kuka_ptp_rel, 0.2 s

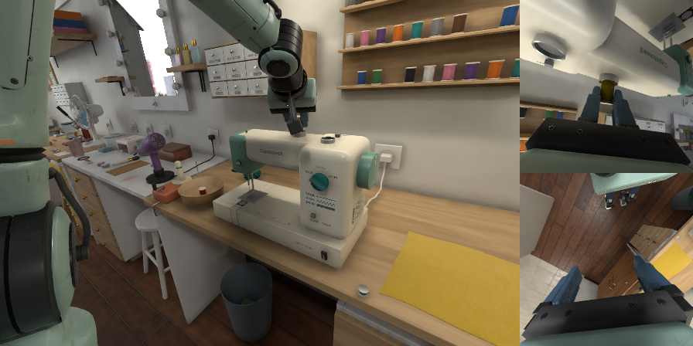R joints -22 -3 9 80 -20 107 24, 270 -170 493, 0 0 -100, 0 100 0, 94. L joints -62 7 -95 110 -77 30 91, 346 556 310, 32 70 -64, -91 41 0, 25. Torso joints 329. Camera 183 -5 422, 10 92 -39, 99 -14 -9

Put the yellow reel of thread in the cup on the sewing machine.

R: PTP_REL {A1 -0.03, A2 -0.02, A3 0.03, A4 0.03, A5 0.00, A6 0.01, A7 0.06}
L: PTP_REL {A1 2.33, A2 0.26, A3 1.92, A4 0.31, A5 -0.73, A6 -0.60, A7 0.99}
L: GRIP(0.0)
